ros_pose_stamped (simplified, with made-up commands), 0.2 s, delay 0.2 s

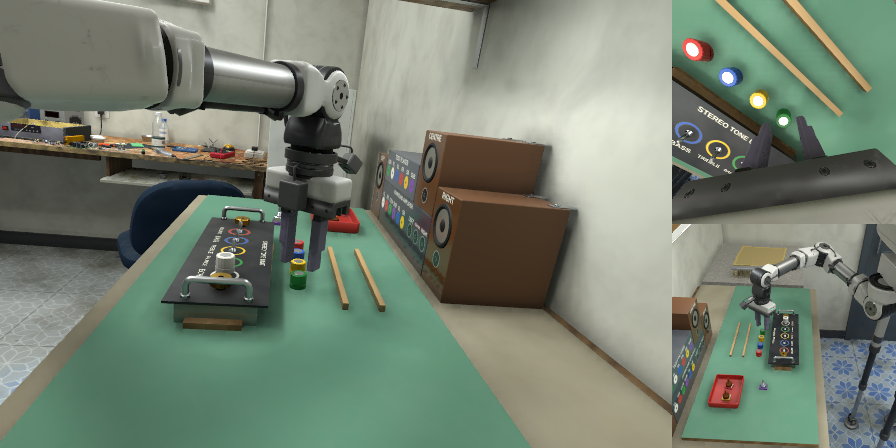R 704 -84 62, 0 0 -100, 70 -71 0, 35. Base. Camera 579 -616 272, 29 92 -27, 95 -27 12
pose: {position: {x: 0.7036, y: -0.0844, z: 0.0618}, orientation: {x: 0.925, y: 0.379, z: -0.003, w: 0.000}}
gripper: {position: 0.0350}
base: {forward: 0.0000, left: 0.0000, turn_left: 0.000}

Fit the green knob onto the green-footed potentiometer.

pose: {position: {x: 0.7041, y: -0.0832, z: 0.0509}, orientation: {x: 0.925, y: 0.379, z: -0.003, w: 0.001}}
base: {forward: 0.0001, left: -0.0001, turn_left: 0.000}
